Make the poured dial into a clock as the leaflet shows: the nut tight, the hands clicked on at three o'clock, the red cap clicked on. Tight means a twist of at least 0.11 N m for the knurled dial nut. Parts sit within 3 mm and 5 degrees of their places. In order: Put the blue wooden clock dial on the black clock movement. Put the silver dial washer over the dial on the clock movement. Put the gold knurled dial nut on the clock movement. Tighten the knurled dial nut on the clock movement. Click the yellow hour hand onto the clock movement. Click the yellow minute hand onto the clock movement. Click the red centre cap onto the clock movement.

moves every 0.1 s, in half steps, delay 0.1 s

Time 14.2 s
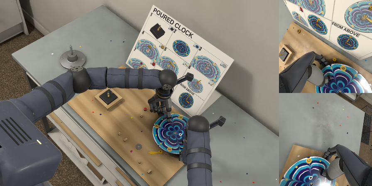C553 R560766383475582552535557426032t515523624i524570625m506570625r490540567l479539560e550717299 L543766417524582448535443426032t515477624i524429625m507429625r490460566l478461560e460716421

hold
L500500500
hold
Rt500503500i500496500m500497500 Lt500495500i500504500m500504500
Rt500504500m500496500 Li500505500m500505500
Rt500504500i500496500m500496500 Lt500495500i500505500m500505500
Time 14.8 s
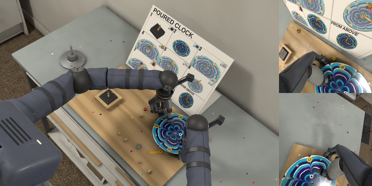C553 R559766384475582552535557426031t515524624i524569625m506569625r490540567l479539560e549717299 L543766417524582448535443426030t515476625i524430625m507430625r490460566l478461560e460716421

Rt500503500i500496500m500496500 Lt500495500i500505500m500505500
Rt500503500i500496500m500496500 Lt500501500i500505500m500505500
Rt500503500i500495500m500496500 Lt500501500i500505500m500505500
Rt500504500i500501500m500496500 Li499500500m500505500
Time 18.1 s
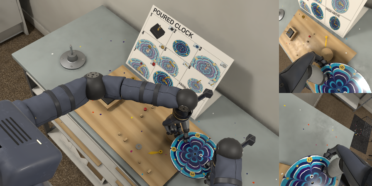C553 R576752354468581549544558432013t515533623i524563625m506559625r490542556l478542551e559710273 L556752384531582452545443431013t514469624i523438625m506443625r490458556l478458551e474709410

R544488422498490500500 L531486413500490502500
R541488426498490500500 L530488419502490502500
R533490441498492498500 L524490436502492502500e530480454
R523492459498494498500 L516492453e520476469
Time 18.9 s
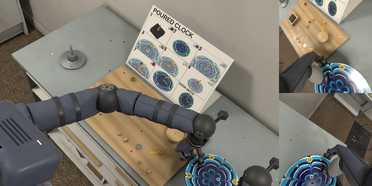C553 R587748333463581545550558436013t515533623i524563625m506559625r490542556l478542551e560707256 L565748362535582455551443436013t514469624i523438625m506443625r490458556l478458551e487704394

hold
L500498500502500502500 B500500505
B500500514
B500500526
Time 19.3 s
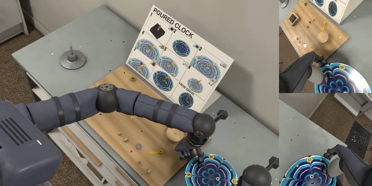C553 R587748335463581545551558436013t515533623i523563625m506559625r490543556l478542550e560707256 L564748363535582455552443436013t514469624i523438625m506443625r490458556l478458551e486704394

R497500504 L497500504 B500500536
B500500546
B500500554
B501500561
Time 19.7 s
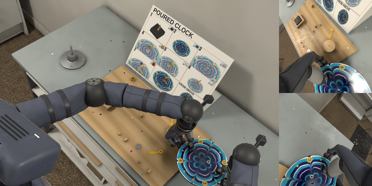C553 R582749353458581540558558443013t515533623i523563625m506559625r490543556l478542550e563708269 L555748378540582460559443443013t514469624i523438625m506443625r490458556l478458551e476704399

R498498502 L498500500 B501500567
B501500573
B500500577
L496498501 B500500580
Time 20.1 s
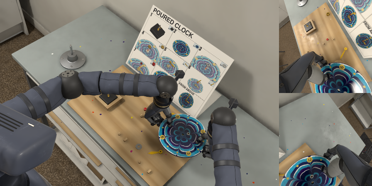C553 R568749383451581530568558456013t515533623i523563625m506559625r490543556l478542550e567708296 L537749402547582469570443456013t514469624i523438625m506443625r490458556l478458551e456704406

B501500581
B501500580
B501500578
R500500500 Lt500492498i500506498m500507496r500499499 B501500575
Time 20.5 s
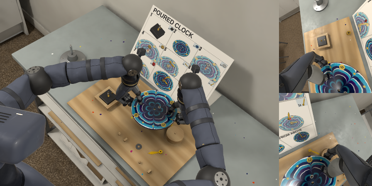C553 R544749413445581518577558473013t515533623i523563625m506559625r490543556l478542550e564707328 L509748424554582481578443474013t514469624i523438625m506443625r490458556l478458551e429704409

B501500571
B501500566
B501500558
R502500498 L502500498 B501499550
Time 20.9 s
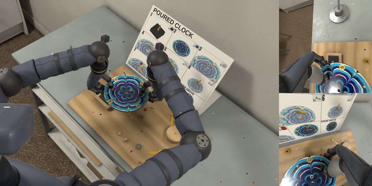C553 R518749433442581506581558490013t515533623i523563625m506559625r490543556l478542550e554708356 L481748438557582492582443491013t515469624i524439625m506443625r490457556l478458551e406704406

L504500497 B500499541
B500499532
R502498498 B501499521
B501499511
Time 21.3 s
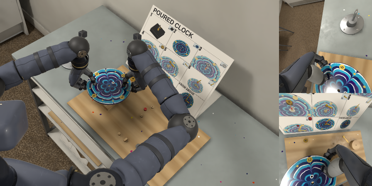C553 R501748443442582499582558499013t515533623i523563625m506559625r490543556l478542550e545708373 L465748442557582499582443501013t514469624i524439625m506443625r490457556l478458551e391704401

R504500499 L504500499
Rt501507498
hold
hold
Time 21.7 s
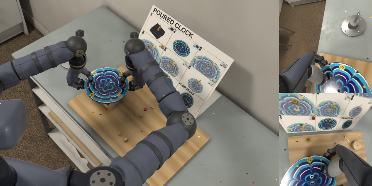C553 R501749443442581499581558500013t515533623i523563625m506559625r490543556l478542550e545708373 L464748443557582500582443501013t514469624i524439625m506443625r490457556l478458551e391704401

hold
R502512500 L502512500e500498498 B500500500
R504522497 L504524497e498496498
R503530496 L504532497498502502500e500494498
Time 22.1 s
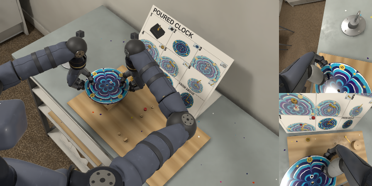C553 R501750443442581499581558500013t515533623i523563625m506559625r490543556l478542550e545708373 L464750443557582500582443501013t514469624i524439625m506443625r490457556l478458551e391704401

R504534497497502496500 L504536497498502500500e500492500
R502538498 L502538500
R500536500500500498500 L500536500
R500532500 L500532498
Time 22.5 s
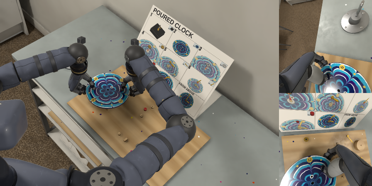C553 R502758443443582498582557499013t515533623i523563625m506559625r490543556l478542550e545711372 L465758442558582499582442501013t514469624i524439625m506443625r490457556l478458551e391703401

R500524498 L500524498
R500512498 L500514498
hold
R500500500
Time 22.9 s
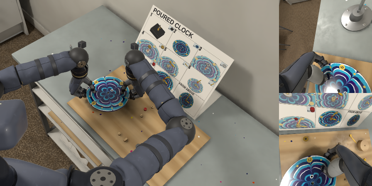C553 R502762442443582498582557499013t515533623i523563625m506559625r490543556l478542550e545713372 L465762442558582499582442501013t514469624i524439625m506443625r490457556l478458551e391706400

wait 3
R500500498 L500500500
R500502498 L500502498
R500504500 L500504498
R500508500 L500508500
R500510500 L500510500
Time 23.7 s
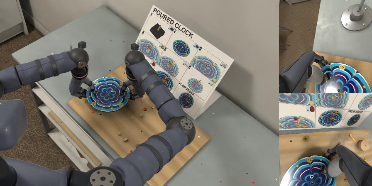C553 R502763442442582498582558499013t515533623i523563625m506559625r490543556l478542550e545713372 L465763442558582499582442501013t514469624i524439625m506443625r490457556l478458551e391707400

R500512500 L500512500
R500510500 L500512498
R500510498 L500510498
R498508498 L500506498
